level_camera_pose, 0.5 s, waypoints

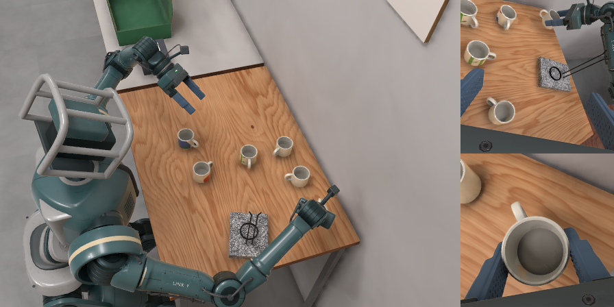R 338 1237 712, 29 82 49, 86 0 -51, 57. L -47 1019 955, 71 56 -43, -21 -41 -89, 110. Base. Camera 1317, 4 80 60, 100 -6 0
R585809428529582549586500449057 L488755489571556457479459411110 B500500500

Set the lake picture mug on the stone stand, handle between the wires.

R576781423552582524543500410047
